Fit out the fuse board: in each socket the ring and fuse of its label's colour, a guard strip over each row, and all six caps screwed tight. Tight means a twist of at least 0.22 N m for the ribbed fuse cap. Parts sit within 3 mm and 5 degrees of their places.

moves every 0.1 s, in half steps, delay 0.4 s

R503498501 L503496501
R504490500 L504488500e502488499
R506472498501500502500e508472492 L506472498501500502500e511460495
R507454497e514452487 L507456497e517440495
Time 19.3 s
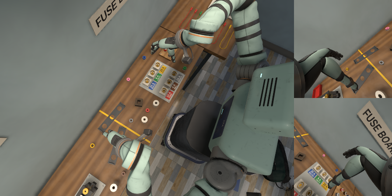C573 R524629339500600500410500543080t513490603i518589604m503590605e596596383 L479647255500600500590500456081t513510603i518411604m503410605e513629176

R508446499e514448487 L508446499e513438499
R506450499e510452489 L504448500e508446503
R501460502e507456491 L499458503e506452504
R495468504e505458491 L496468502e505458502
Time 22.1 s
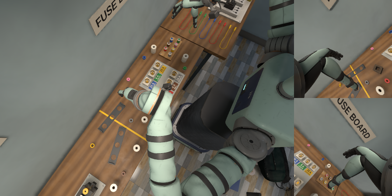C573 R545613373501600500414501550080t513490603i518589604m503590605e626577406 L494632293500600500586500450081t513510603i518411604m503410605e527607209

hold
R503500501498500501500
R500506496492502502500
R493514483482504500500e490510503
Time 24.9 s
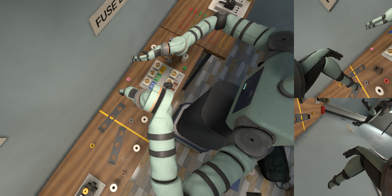C573 R497659360424558529437444446080t513490603i518589604m503590605e604648405 L494632292500600500586500450081t513510603i518411604m503410605e527607209

R555532536464546458500
R554522526473536462500
R549516519480528467500
R542510516486522473500
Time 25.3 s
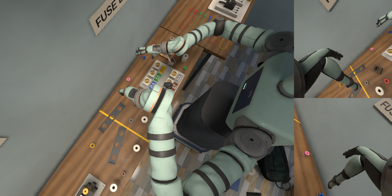C573 R507675371464592515408463512080t513490603i518589604m503590605e606654403 L494632292500600500586500450081t513510603i518411604m503410605e527607209

R536504513489518479500e499504498
R529502507492512484500e498506496
R520500503496508488500e496502497
R511498503499504494500
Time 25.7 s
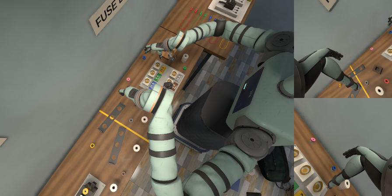C573 R520680376492600503408492539080t513490603i518589604m503590605e607654404 L494632292500600500586500450081t513510603i518411604m503410605e527607209

hold
hold
hold
hold
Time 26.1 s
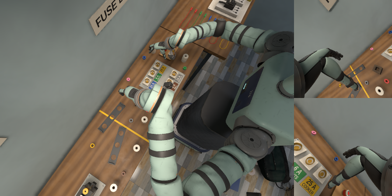C573 R523681376500600500410500543080t513490603i518589604m503590605e607655404 L494632292500600500586500450081t513510603i518411604m503410605e527607209

R504496500
R506494499
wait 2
R502498504
R495502507t500506501i500494501m500494500
R485510510t500511501i500489501m500488500
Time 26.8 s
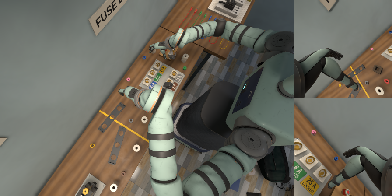C573 R523681376500600500410500543080t513490603i518589604m503590605e607655404 L494632292500600500586500450081t513510603i518411604m503410605e527607209

R469522519t500511501i500488501m500488500
R452532530t500512500i500489500m500488500
R441540538500500500500t500512500i500489500m500488500
R439544539t500512500i500489500m500488500
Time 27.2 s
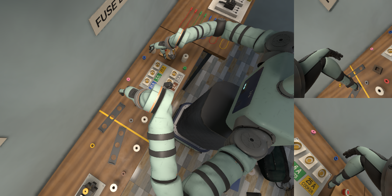C573 R522682378500600500410500543076t513495604i518583605m503584605e607655403 L494632292500600500586500450081t513510603i518411604m503410605e527607209

R446540535t500504500i500499500m500499500
R456536528t501513498i500493499m500496499
R475532518t500503500i500496500m500496500
R491528509t500503500i500495500m500495500
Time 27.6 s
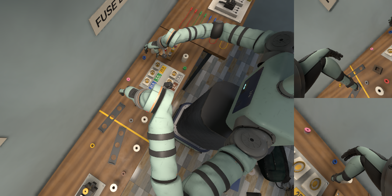C573 R509691385501600500410501543047t513509605i518569606m503569605e601655398 L494632292500600500586500450081t513510603i518411604m503410605e527607209

R499522503t500503500i500497500m500499500
R503516501t501516497i500490498m500496499
R503512501t499500500i500500499m500499500
R503510501i500502500
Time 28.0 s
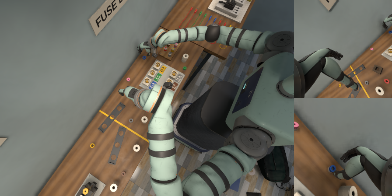C573 R502699389501600500410501543036t513516604i518564605m504565605e597656393 L494632292500600500586500450081t513510603i518411604m503410605e527607209

Rt499491501i500505501
hold
hold
hold
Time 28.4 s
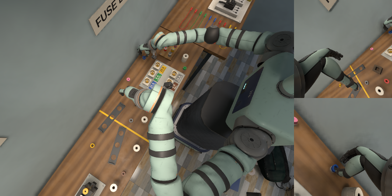C573 R502703390500600500410500543029t513520604i518561604m504563605e597657392 L494632292500600500586500450081t513510603i518411604m503410605e527607209

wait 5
R504508500
R506518499t500503500i500498500m500497500
R506518499t500505500i500495500m500495500
R504514500
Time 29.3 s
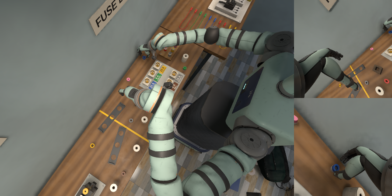C573 R502703389500600500410500543035t512515604i518563605m504563605e597657392 L494632292500600500586500450081t513510603i518411604m503410605e527607209

R504508500t500504500i500495500m500495500
Rt500503500i500495500m500495500
Rt500503500i500495500m500495500
R503496501t500503500i500495500m500495500
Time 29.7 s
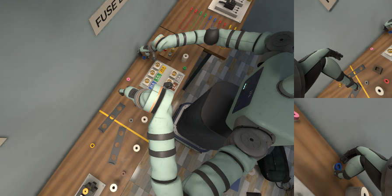C573 R503707389500600500410500543027t512519604i518559605m504559605e597659391 L494632292500600500586500450081t513510603i518411604m503410605e527607209

Rt500504500i500495500m500495500
Rt500499500i500500499m500497500
Rt501506499i500497499m500499499
Rt501513497i500493498m500498499
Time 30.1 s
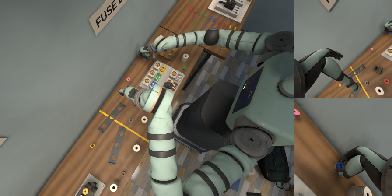C573 R503708389500600500410500543020t513522604i518554605m504554605e598659391 L494632292500600500586500450081t513510603i518411604m503410605e527607209

R503494501t502518495i499490497m500496498
R502484499t501516495
R503470496t500511497i499493498m500494498
R505452484504500498500
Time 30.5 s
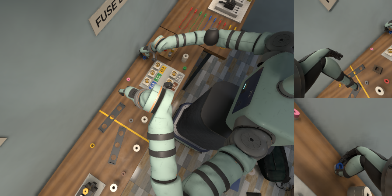C573 R503708389500600500410500543017t513523604i518553605m503553605e598659391 L494632292500600500586500450081t513510603i518411604m503410605e527607209

R508438464505500497500
R508446434505498497500t500510497i500492498e483484489
R509464411507498496500t500512497
R511476401507500496500t500514496i500490497m501494497
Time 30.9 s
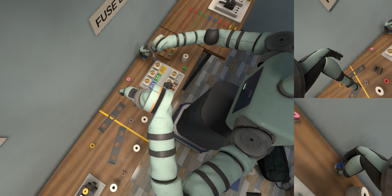C573 R503704388501600500410500544016t513524604i517552605m503553605e597657392 L494632292500600500586500450081t513510603i518411604m503410605e527607209

R511482397507500496500t501516495m501493497
R513484400507498496500t501514496i499492497m501494498
R513484405507498496500t501513497i499493498
R511486417505500497500t501511497i499494498m500495498
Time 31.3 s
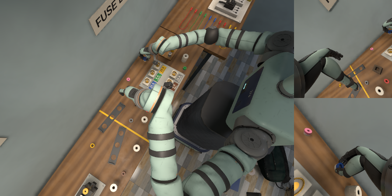C573 R504694373503600506410500543016t513524604i518551605m503553605e593656387 L494632292500600500586500450081t513510603i518411604m503410605e527607209

R508492434504500498500t501512497
R507506458504498498500t501511497
R505518479e494500485
R503520494e497500495
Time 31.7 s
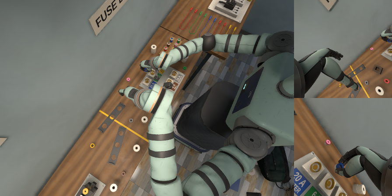C573 R506691351505599511409500542016t512523604i518551605m504553606e587657376 L494632292500600500586500450081t513510603i518411604m503410605e527607209

R503516501500500500500
R503512501
R504510500
hold
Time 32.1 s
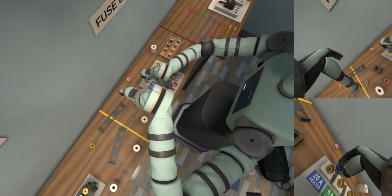C573 R507694343506599514409500542016t513523604i518551605m503552605e586658372 L494632292500600500586500450081t513510603i518411604m503410605e527607209

R503498501
hold
hold
hold
